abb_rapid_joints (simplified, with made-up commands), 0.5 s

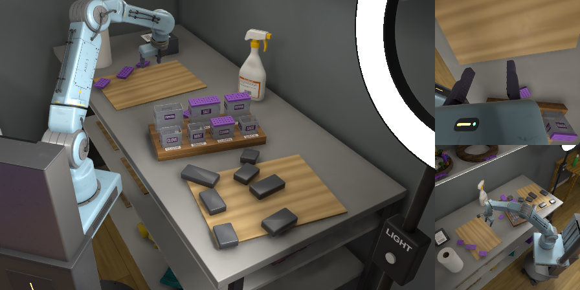R joints -5 36 -28 83 20 69 77, 657 -81 165, 25 22 -94, 73 -68 4, 61. Torso joints 586. Base. Camera -869 -665 936, 79 17 -59, 23 -97 3
MoveAbsJ [-4.7,36.0,-28.1,83.5,19.8,69.3,77.4], v10, fine, tool0;
g_MoveTo 61.4;
Set_torso [586.2];
Set_base [0.0,0.0,0.0];

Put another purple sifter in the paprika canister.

MoveAbsJ [-22.3,42.6,-38.9,77.9,31.3,54.4,116.5], v300, fine, tool0;
